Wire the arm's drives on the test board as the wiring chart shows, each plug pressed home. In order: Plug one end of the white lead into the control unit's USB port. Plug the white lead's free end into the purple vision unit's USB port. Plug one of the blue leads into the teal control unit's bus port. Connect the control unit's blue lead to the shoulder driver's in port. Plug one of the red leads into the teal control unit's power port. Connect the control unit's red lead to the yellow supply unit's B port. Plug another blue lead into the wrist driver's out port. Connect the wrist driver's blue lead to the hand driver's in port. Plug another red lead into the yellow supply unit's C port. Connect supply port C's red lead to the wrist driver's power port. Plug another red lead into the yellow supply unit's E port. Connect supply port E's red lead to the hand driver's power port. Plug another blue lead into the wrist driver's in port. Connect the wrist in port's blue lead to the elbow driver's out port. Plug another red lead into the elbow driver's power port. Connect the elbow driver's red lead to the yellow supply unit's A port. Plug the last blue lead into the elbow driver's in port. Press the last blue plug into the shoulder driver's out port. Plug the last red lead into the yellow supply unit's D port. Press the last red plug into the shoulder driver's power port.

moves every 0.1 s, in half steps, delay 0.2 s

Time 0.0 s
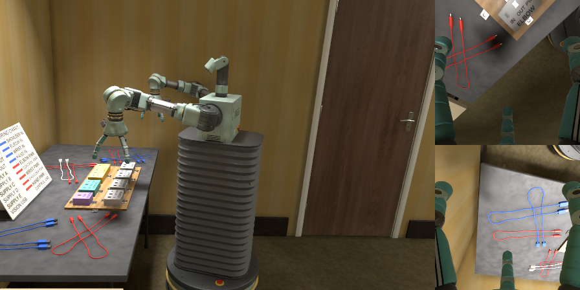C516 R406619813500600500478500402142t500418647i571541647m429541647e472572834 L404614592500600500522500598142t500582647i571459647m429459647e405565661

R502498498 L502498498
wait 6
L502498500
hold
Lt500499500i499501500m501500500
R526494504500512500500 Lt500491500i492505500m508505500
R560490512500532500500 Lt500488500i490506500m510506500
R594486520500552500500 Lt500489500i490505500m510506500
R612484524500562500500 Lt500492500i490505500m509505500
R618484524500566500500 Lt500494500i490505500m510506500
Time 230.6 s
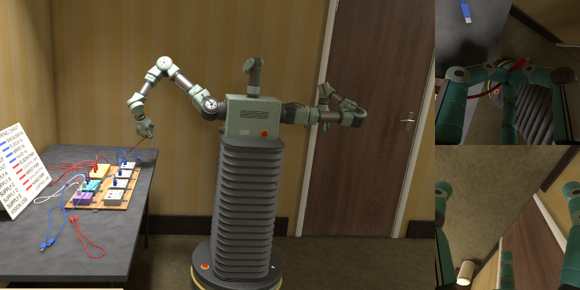C516 R665610774500600500491500600142t500418647i571541647m429541647e697579718 L409635746524586545540449576002t500510630i508499634m492499634e430532749

hold
L484496476482500508500
L466496454464498516500
L452496438452498524500
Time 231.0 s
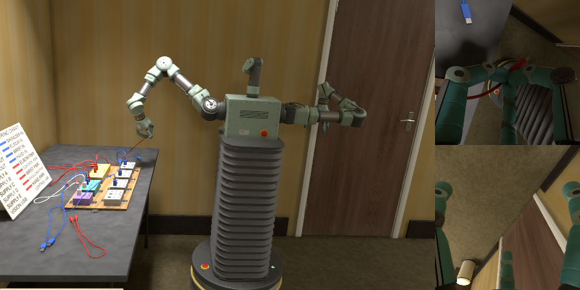C516 R665610774500600500491500600142t500418647i571541647m429541647e697579718 L409635746524586545541449576002t500510630i508499634m492499634e430532749

L450496436448498526500
L450496436448498526500
L452496434448496524500
L452498434448496524500
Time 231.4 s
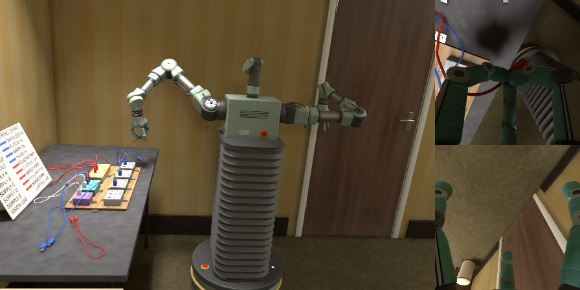C516 R665610774500600500491500600142t500418647i571541647m429541647e697579718 L400635734510598517545480587002t500510630i508499634m492499634e435535760

L450502434448498526500
L452512438448498526500
L454524442448498526500
L462544450450498526500
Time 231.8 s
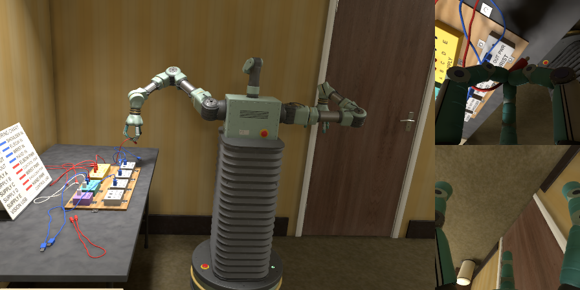C516 R665610774500600500491500600142t500418647i571541647m429541647e697579718 L390636721494599485543516589002t500510630i508499634m492499634e439547773

L470560460454498526500
L484566474468500518500
L492562486
L498540494
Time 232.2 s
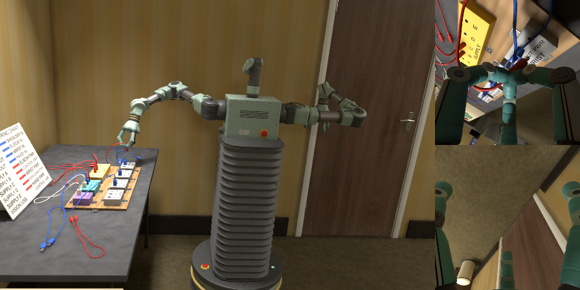C516 R665610774500600500491500600142t500418647i571541647m429541647e697579718 L383644712479587456537549579002t500510630i508499634m492499634e443568783

hold
L500502498
hold
hold
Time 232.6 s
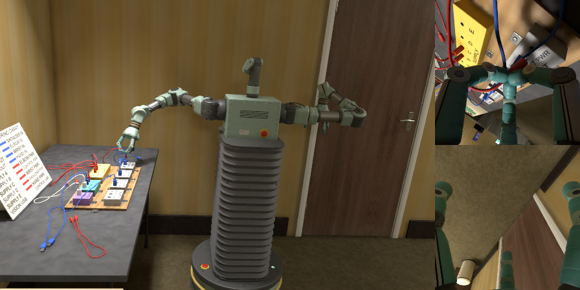C516 R665609774500600500491500600142t500418647i571541647m429541647e697579718 L382651711477585452536553577002t500510630i508499634m492499634e443577785

L492498496
L484500492
L480502490
L482506490
L488512494
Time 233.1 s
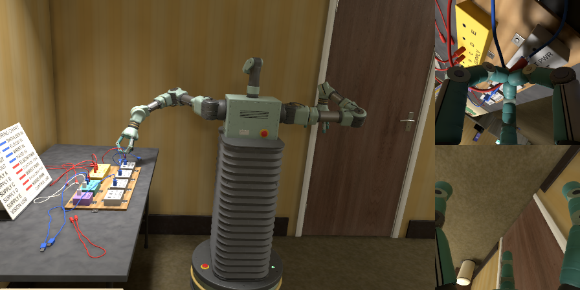C516 R665610774500600500491500600142t500418647i571541647m429541647e697579718 L381651711477585453536553577002t500510630i508499634m492499634e442578784

L494518496e494510496
L498522498e498510498
L502522498e498512500
L510518498e504510504
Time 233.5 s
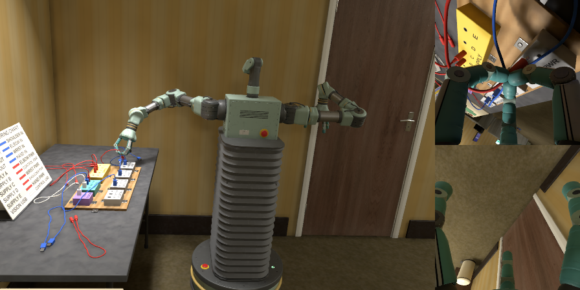C516 R665610774500600500491500600142t500418647i571541647m429541647e697579718 L379653710477585453536553577002t500510630i509499634m492499634e440579782

L516512500e510504508
L522506500e512500510
L526504500e514500510
L528502498e514498512
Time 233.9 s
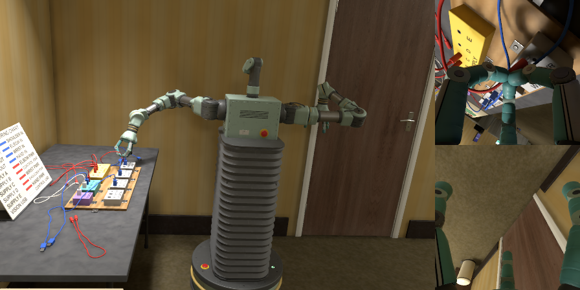C516 R665610774500600500491500600142t500418647i571541647m429541647e697579718 L380656710477585452536553577001t500509630i509499634m493498634e440581783

L528502496e514496510
L524500496e514496510
L520500498e512494510
L508492498
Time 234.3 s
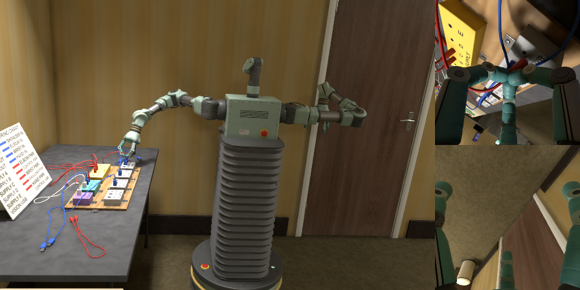C516 R665610774500600500491500600142t500418647i571541647m429541647e697579718 L385656711477585452536553577001t500509630i509499634m493499634e443580784

L498488498
L494490496
hold
hold
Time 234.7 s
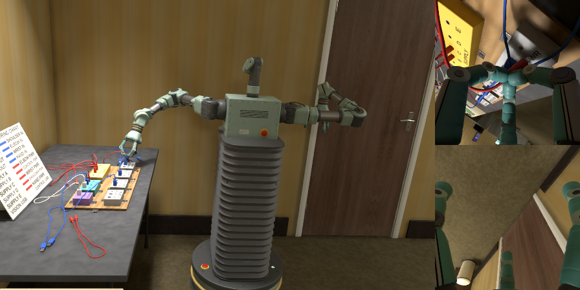C516 R665610774500600500491500600142t500418647i571541647m429541647e697579718 L386655711477585453536553577001t500509630i509499634m492499634e444579785

hold
hold
L490500502496498504500
L482500508494498506500
L480500510494498506500
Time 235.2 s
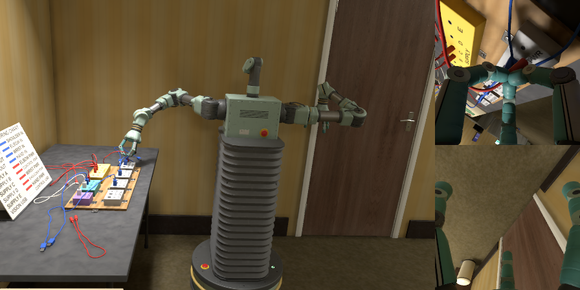C516 R665610774500600500491500600142t500418647i571541647m429541647e697579718 L385655711477585452536553577001t500510630i509499634m492499634e443578785

L484500506496498504500
L490502500
L496504496
L500506492
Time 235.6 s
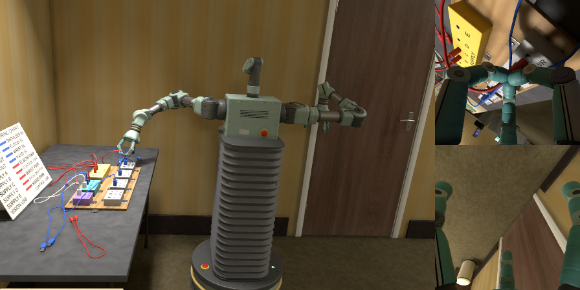C516 R665610774500600500491500600142t500418647i571541647m429541647e697579718 L382655712475582449533557576001t500509630i509499634m492499634e445582786

L502506492
L502506490
L502508490
L500508492
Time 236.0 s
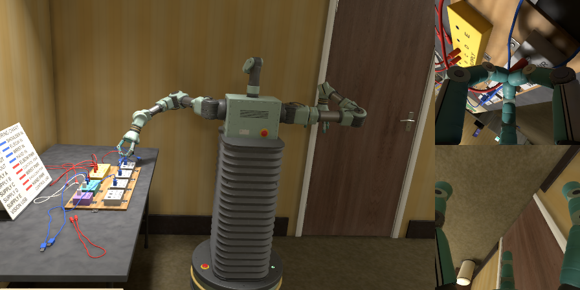C516 R665610774500600500491500600142t500418647i571541647m429541647e697579718 L382656711475582449533557576001t500510630i509499634m492499634e444583786

L500508494
L500504498
L502504504
L504502508
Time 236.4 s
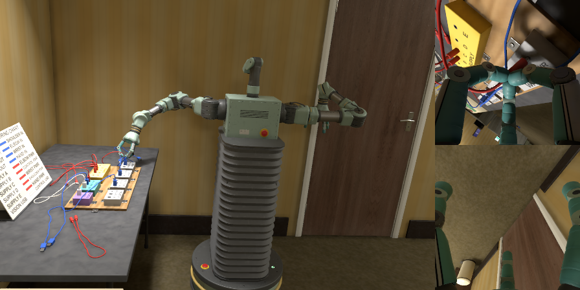C516 R665610774500600500491500600142t500418647i571541647m429541647e697579718 L382657711475582449533557575001t500509630i509499634m493499634e444583785

L504504512
L504504514t500496498
L504504514502502498500
L504504510514502494500
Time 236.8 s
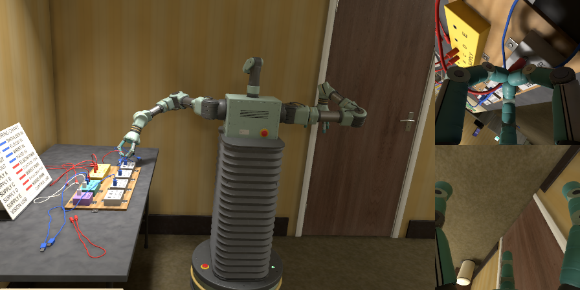C516 R665610774500600500491500600142t500418647i571541647m429541647e697579718 L383657712475582448532557575001t500509630i509499634m492498634e445583786

L502506504526500488500
L500506498534500484500
L498506498536500482500
L498504498536500482500
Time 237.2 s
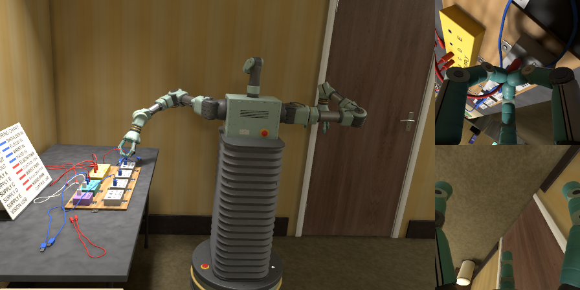C516 R665610774500600500491500600142t500418647i571541647m429541647e697579718 L384657714479587456535549580001t500508630i509498634m492498634e443579785

L498504500536500482500
L498504500536500482500
L498504498536502484500i486505491
L498504498536502484500t500497498
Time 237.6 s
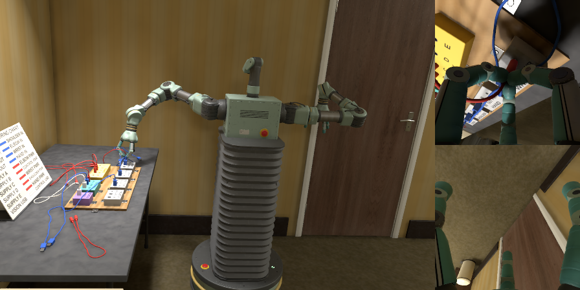C516 R665610774500600500491500600142t500418647i571541647m429541647e697579718 L384657714488596476539527588001t500508630i509498634m492498634e433568775

L500506498534500484500
L500506500524500488500
Lm514505491
hold
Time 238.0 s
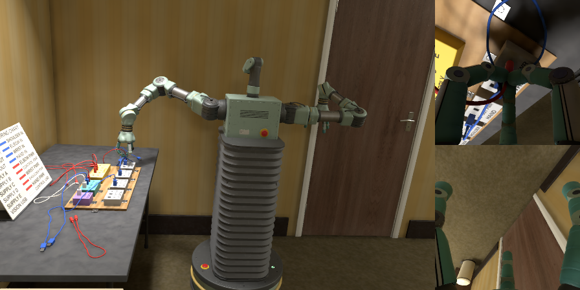C516 R665610774500600500491500600142t500418647i571541647m429541647e697579718 L384657714498600496540504591002t500509631i509498634m492498634e424561762

hold
L502506504t500494496i482507487m517507487
L502506506t500493495i481507486m518508486
L502508506
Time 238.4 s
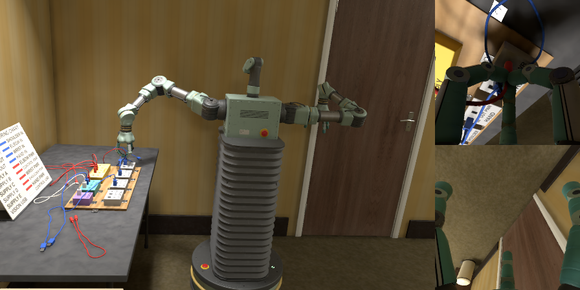C516 R665610774500600500491500600142t500418647i571541647m429541647e697579718 L384657714499600499541501591002t500509631i509498634m492498634e422560759

L502512504i481507485m519508485
L502516502
L500520502
L500524502
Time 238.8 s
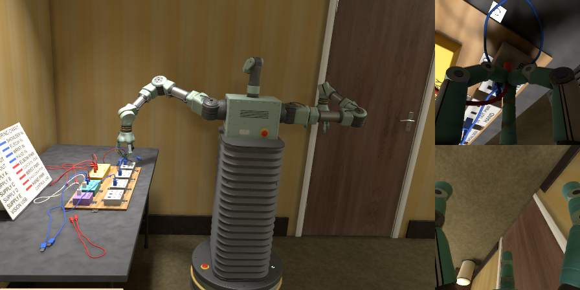C516 R665610774500600500491500600142t500418647i571541647m429541647e697579718 L384658714499600499541502591002t500509631i509498634m492498634e422560759

L500522502
L500524502
L500526502
hold
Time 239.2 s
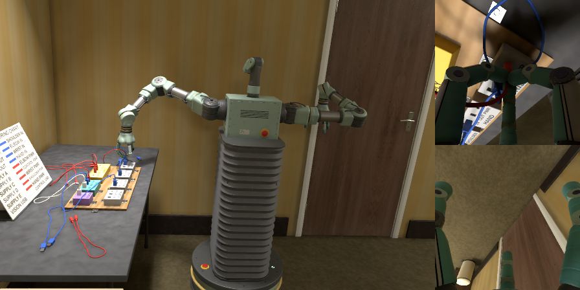C516 R665610774500600500491500600142t500418647i571541647m429541647e697579718 L384659714499600499541502591002t500509630i509498634m491498634e422561759

L500524502
L500516502
L500508502i481508487m518508487
L500506502t500497498i487504491m512504491
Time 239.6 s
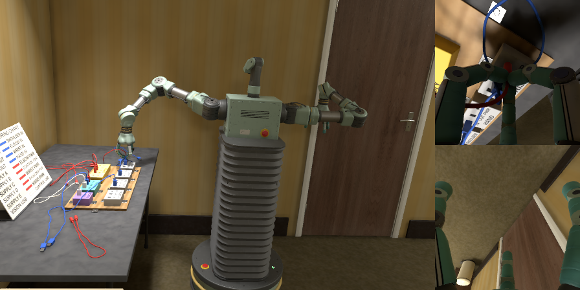C516 R665610774500600500491500600142t500418647i571541647m429541647e697579718 L384659714499600499541502591003t500509630i509498633m491498633e422562759

Lt500504501i499497496m501497496
Lt500510503i507493499m492493499
Lt500511504i509492500m491492500
Lt500507502i509493502m490492502
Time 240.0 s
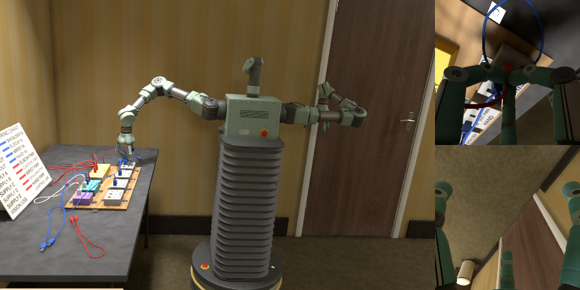C516 R665610774500600500491500600142t500418647i571541647m429541647e697579718 L384660715500600499541501591005t500511630i509497632m491497632e422561759

Li504497501m494495501
Lm496497500
Lm498498501
hold
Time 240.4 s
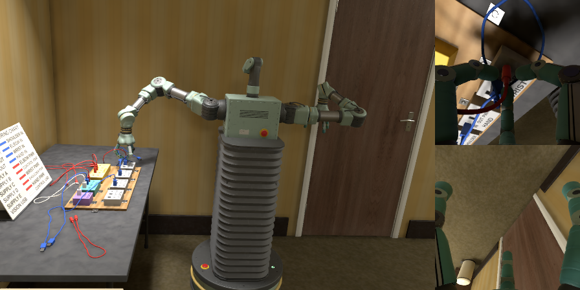C516 R665609774500600500491500600142t500418647i571541647m429541647e697579718 L384660715500600499541501591025t500520633i518489633m482489632e422562759

hold
L500462498t500505500i504498500m495497501
L500424498t500512501i511494502m486493502
L502394498t500514506i518490511m480489511
L502390500t500524513i518490512m481490512
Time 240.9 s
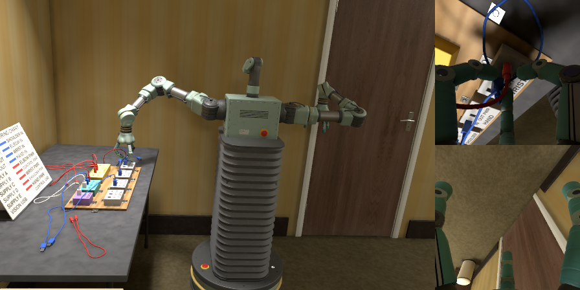C516 R665609774500600500491500600142t500418647i571541647m429541647e697579718 L384657715500600499541501591031t500523633i520489633m479487633e422561759

L502402498t500525511i521488509m482490509
L500422498t500522506i518489504m485492504
L500454498m490494502e514470496
Le506484494
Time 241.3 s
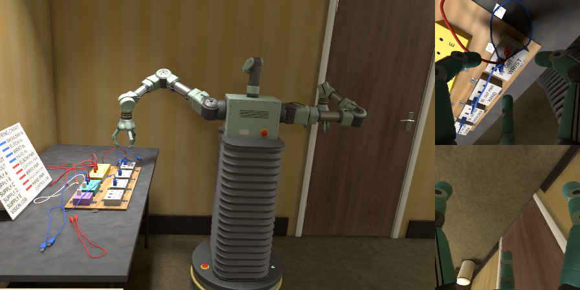C516 R665610774500600500491500600142t500418647i571541647m429541647e697579718 L384638715499600499541501591086t500551646i543475646m455474645e427550761

L500494498t500503499
Lt500501500
L500498498
hold
